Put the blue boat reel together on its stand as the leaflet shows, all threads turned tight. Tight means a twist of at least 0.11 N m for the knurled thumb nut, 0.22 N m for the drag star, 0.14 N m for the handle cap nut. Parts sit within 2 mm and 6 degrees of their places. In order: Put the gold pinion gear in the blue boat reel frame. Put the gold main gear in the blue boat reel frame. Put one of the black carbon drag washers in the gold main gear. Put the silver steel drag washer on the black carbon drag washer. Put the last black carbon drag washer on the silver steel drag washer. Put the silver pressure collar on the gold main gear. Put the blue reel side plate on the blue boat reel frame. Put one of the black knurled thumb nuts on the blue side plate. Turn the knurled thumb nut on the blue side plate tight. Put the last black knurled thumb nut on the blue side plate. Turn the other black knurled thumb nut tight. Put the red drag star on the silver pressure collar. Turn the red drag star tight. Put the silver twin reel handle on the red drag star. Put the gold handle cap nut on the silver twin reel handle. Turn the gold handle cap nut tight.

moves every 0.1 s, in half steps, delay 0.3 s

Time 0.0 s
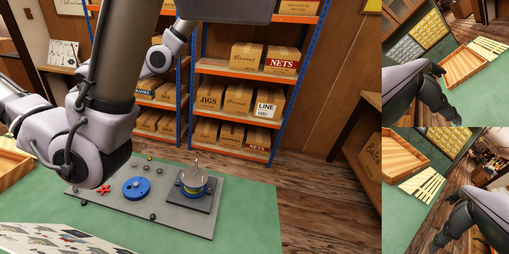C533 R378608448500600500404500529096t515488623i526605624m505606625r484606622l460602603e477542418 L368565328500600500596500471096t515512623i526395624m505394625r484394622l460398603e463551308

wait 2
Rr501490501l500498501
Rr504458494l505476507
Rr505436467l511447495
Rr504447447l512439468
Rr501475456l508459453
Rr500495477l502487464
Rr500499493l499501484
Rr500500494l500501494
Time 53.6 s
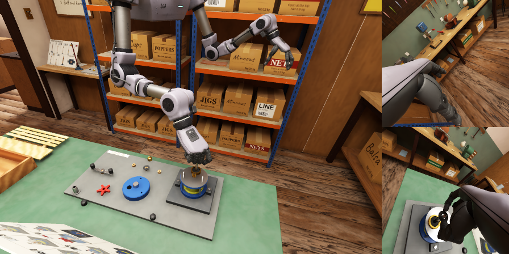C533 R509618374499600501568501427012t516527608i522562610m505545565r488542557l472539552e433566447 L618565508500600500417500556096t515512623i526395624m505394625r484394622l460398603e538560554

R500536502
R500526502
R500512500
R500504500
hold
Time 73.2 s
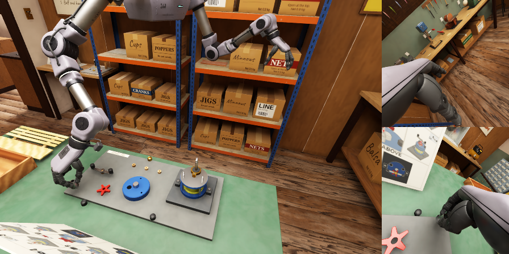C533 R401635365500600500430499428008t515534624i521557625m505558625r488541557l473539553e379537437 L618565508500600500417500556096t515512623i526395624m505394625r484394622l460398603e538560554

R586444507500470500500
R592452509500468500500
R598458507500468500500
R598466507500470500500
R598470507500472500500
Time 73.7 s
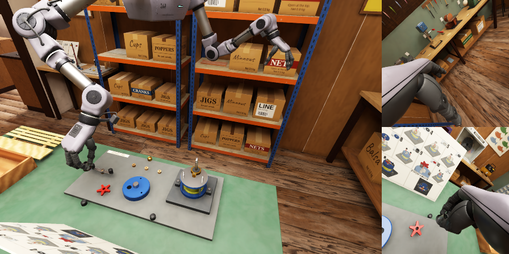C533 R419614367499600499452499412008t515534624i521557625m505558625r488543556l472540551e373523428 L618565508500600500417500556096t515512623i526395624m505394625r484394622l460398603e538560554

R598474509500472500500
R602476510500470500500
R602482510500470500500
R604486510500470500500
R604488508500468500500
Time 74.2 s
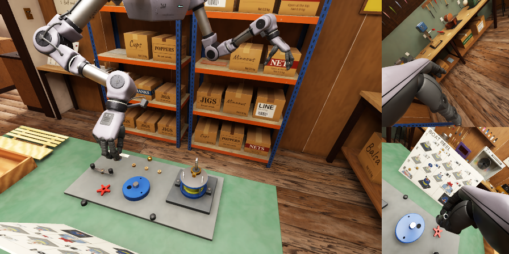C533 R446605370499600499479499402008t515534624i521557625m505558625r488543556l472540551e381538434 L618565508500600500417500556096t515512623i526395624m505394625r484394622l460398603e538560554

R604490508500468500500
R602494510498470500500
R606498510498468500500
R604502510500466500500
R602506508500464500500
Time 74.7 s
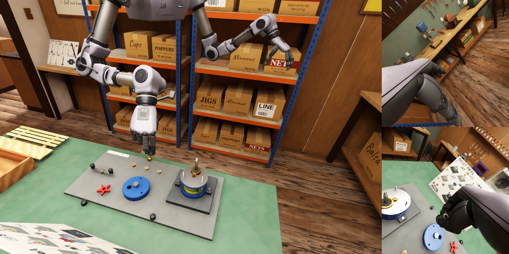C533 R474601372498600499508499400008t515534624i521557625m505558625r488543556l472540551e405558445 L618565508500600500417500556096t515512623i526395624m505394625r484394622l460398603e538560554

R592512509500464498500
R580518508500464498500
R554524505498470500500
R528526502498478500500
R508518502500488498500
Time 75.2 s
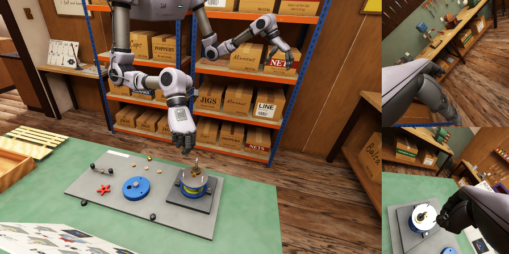C533 R499601375499600498536499407008t515534624i521557625m505558625r488543556l472540551e432567452 L618565508500600500417500556096t515512623i526395624m505394625r484394622l460398603e538560554

hold
R500500500
hold
hold
R498502498
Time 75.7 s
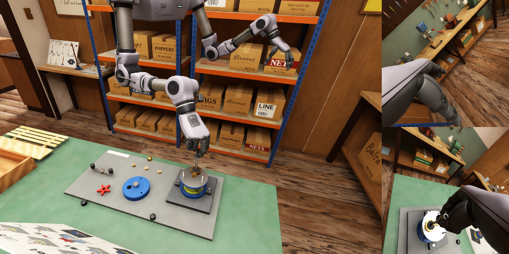C533 R510606376500600497555498416008t515534624i521557625m505558625r488543556l472540551e436567452 L618565508500600500417500556096t515512623i526395624m505394625r484394622l460398603e538560554

R498506498
R498510498
R500516500
R500518500
R500520500
R500522500
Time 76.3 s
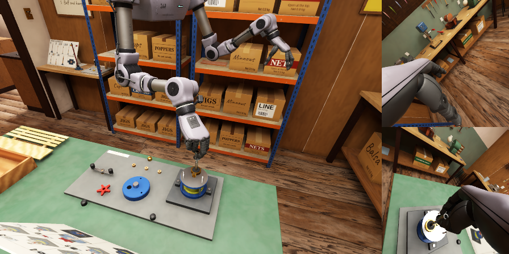C533 R510608376500600498555498416008t515534624i521557625m505558625r488543556l472540551e436567452 L618565508500600500417500556096t515512623i526395624m505394625r484394622l460398603e538560554

R500528500
R500536500t502510497m500494497
R500542500
R500534500
R500524500
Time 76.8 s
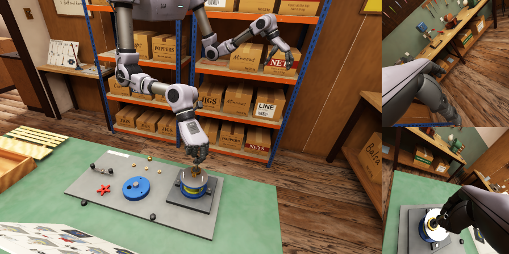C533 R510614376500600497555498416008t515534624i521557625m505558625r488543556l472540551e436567452 L618565508500600500417500556096t515512623i526395624m505394625r484394622l460398603e538560554

R500512500
R500504500
hold
hold
hold
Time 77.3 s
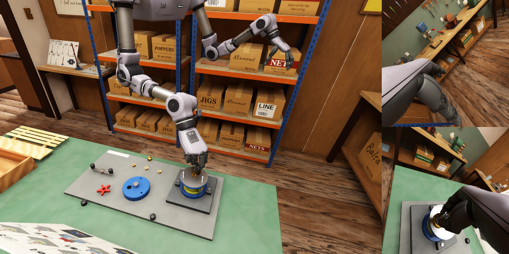C533 R510622376500600498555498416008t516534624i521557625m505557625r488543556l472540551e437567453 L618565508500600500417500556096t515512623i526395624m505394625r484394622l460398603e538560554

Rt500505498i500497499m500497499
Rt500501500i500499500m500499500
Rt500499500i500501500m500501500
Ri500501500
Rt500499500i500501500m500501500
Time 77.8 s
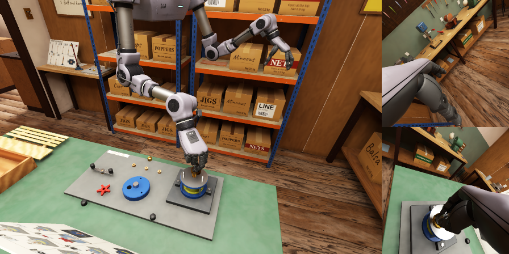C533 R510622376500600497555498416008t516534624i521557625m505557625r488543556l472540551e437567453 L618565508500600500417500556096t515512623i526395624m505394625r484394622l460398603e538560554

Ri500502500m500502500
Rt500498500i500503500m500503500
hold
Ri500503500m500502500r500499502l500499502
Rm500502500r500499505l500499504
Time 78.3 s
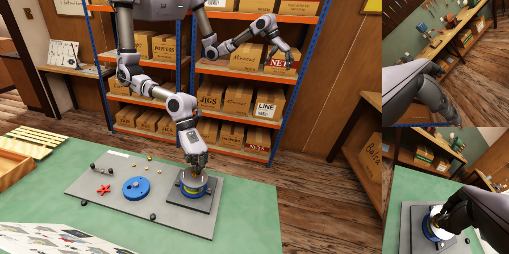C533 R510622376500600497555498416013t515532624i522559625m505560625r488543556l472540551e437567453 L618565508500600500417500556096t515512623i526395624m505394625r484394622l460398603e538560554

Rr500497506l500499504
Ri500501500r500498506l500499505
R500494500r500499505l500499504
R500484500r500500504l500499504
R500470500
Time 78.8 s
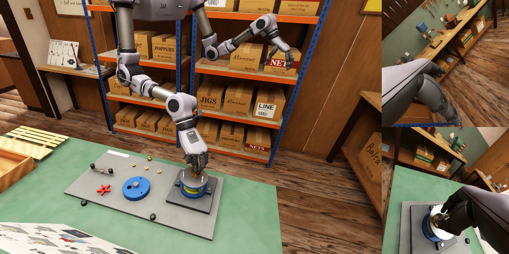C533 R510622376500600497555498416017t515530624i522563625m505563625r489540561l473539554e437567453 L618565508500600500417500556096t515512623i526395624m505394625r484394622l460398603e538560554

R500458500
R492452500502496500500t500496500i500504500m500504500
R480452497502488500500t500492500i501508500m500508500
R464464496500480502500t500489500i501510500m500511500
R450482495502478500500t500489500i501511500m500511500
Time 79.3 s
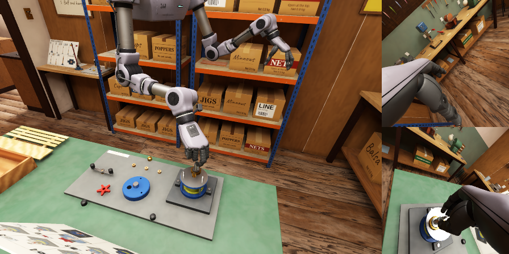C533 R510614376500600497555498416018t515530624i522563625m505563625r489540566l473538559e436567453 L618565508500600500417500556096t515512623i526395624m505394625r484394622l460398603e538560554

R440498495502478500500t500489500i501511500m500511500
R438506493502480500500t500489500i501511500m500511500
R440510493502482500500t500488500i501511500m500511500
R438514493500482500500t500488500i501511500m500511500
R440518493500482500500t500488500i501511500m500511500
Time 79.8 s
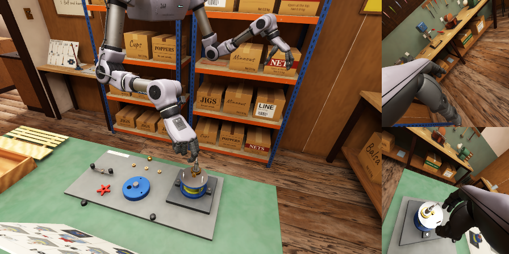C533 R497608374500600498569499428048t515516624i523579625m505579625r489540566l473538559e420564445 L618565508500600500417500556096t515512623i526395624m505394625r484394622l460398603e538560554

R442520495502482500500t500488500i501511500m500512500
R440522493502484500500t500488500i501510500m500512500
R442524493502484498500t500489499i501508500m500512500
R442526495500484500500i501505500
R444528495500484500500t500496499i500505499
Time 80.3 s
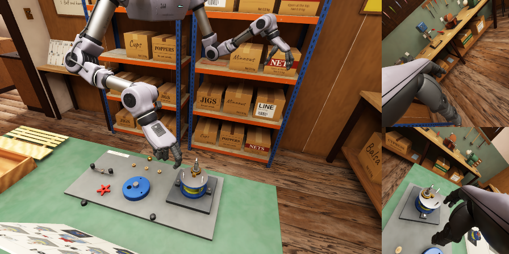C533 R481613373500600499580500441084t515497624i525596626m505596625r489540566l473538559e398552436 L618565508500600500417500556096t515512623i526395624m505394625r484394622l460398603e538560554

R446532495500484500500
R450534493500484500500
R452538495502484500500
R454542495502484500500
R460544494500486500500
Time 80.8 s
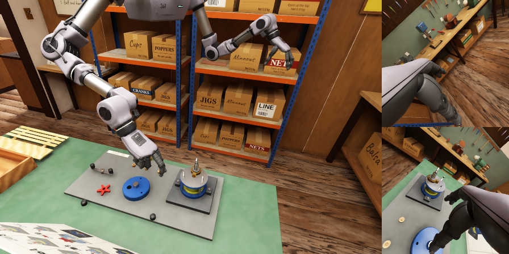C533 R466621371500600499589500454096t515487623i526605625m505606625r489540566l473538559e387540429 L618565508500600500417500556096t515512623i526395624m505394625r484394622l460398603e538560554

R468546496500486500500
R478542499500488502500
R486536499500490502500
R494528500502494500500
R498522500502496500500
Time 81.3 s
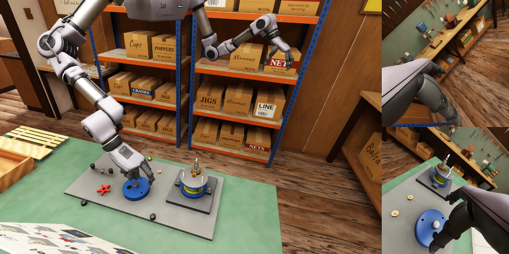C533 R455633370500600500594500467096t515487623i526606624m505606625r489540566l473538559e386538426 L618565508500600500417500556096t515512623i526395624m505394625r484394622l460398603e538560554

R500514500
R500506500
hold
hold
hold
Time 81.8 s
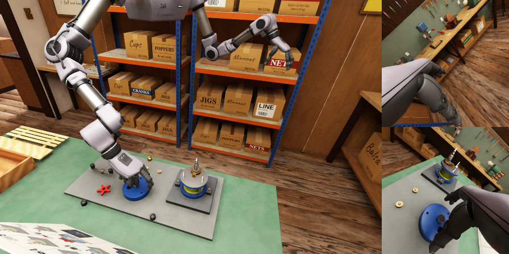C533 R454639370500600500596500471096t515487623i526606624m505606625r489540566l473538559e390542426 L618565508500600500417500556096t515512623i526395624m505394625r484394622l460398603e538560554

R500514500
R498526500498500500500
R500530502
R500528502
R500520500
R500512500
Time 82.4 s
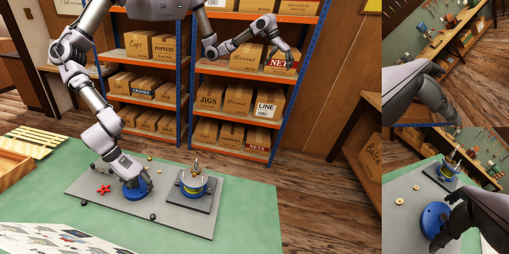C533 R454643370500600500596500471096t515487623i526606624m505606625r489540566l473538559e392544427 L618565508500600500417500556096t515512623i526395624m505394625r484394622l460398603e538560554

hold
hold
hold
Rt500505501m500496500
Rt500506501m500495500
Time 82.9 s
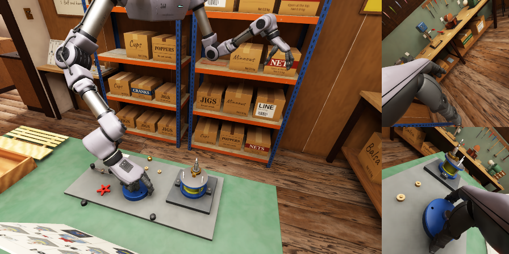C533 R454646370500600500596500471096t515487623i526606624m505606625r489540566l473538559e396547428 L618565508500600500417500556096t515512623i526395624m505394625r484394622l460398603e538560554

Rt500505501m500495500
Rt500503501m500499500
Rt500511504i500495502m500496501r500500499
Rt500520505i499491503m500491501r500500497l500500498
Rt500526505i499488504m500487501
Rr500500497l500500497
Rr500500497
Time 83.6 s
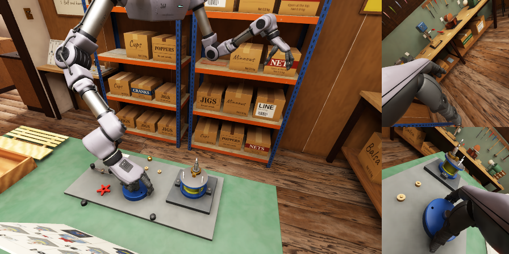C533 R454646370500600500596500471096t515490623i526606624m505603625r489540565l473538559e396547428 L618565508500600500417500556096t515512623i526395624m505394625r484394622l460398603e538560554

Rl500500498
Rr500500497l500500498
hold
Rr500501497l500501498
R502490498500502500500
R502470498
R502452498500510500500m500487500r500501498l500501498
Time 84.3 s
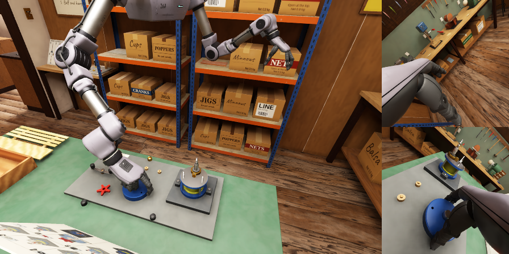C533 R454646370500600500596500471096t515492624i526604625m505602625r489540559l473538554e396547428 L618565508500600500417500556096t515512623i526395624m505394625r484394622l460398603e538560554

R506436500500522500500
R516430503500532500500t501512499i500495501m500494500r500501499
R526432501500538498500t501508498i500495501m500497500r500502499l500501499
R538434502500544498500t500480497i501506498m500507500r500498510l501498508
R526462501500530500500t499478497i501506497
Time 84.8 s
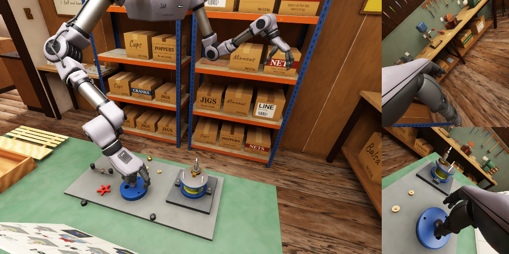C533 R455635370499600500592501460063t515514628i525594627m505590626r488542556l472539552e389542428 L618565508500600500417500556096t515512623i526395624m505394625r484394622l460398603e538560554

R510488501498512500500
Rt500493499i500502500m500502500
R500500500t500498500i500499500m500501500
hold
R498498500500498500500t500497500i500502500m500504500
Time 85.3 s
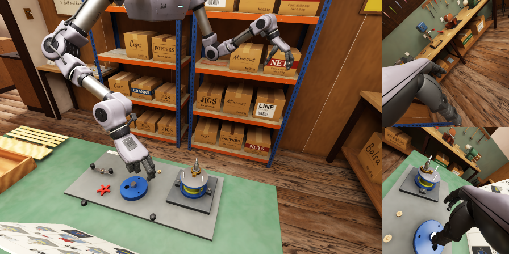C533 R460624370499600500579500439082t515499625i525597626m505596626r489540565l473537559e385541432 L618565508500600500417500556096t515512623i526395624m505394625r484394622l460398603e538560554

R494490502500490500500t500493499i501506500m500507500
R484494501500478500500t500491498i501507499m500509499
R470524498502466500500i501505498
R460552500502460500500m500504500
R468562500500466500500
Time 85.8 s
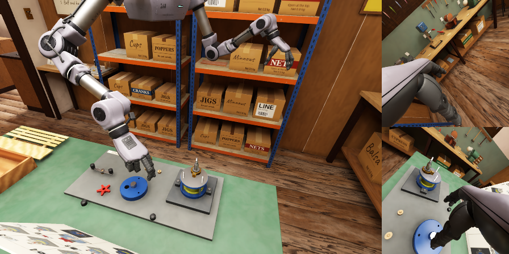C533 R460623370499600499582500443094t515492624i526602626m505601626r489540566l473537559e384539431 L618565508500600500417500556096t515512623i526395624m505394625r484394622l460398603e538560554

R480558499500476500500
R492546500500484500500
R498530500500492500500
R498516502
hold
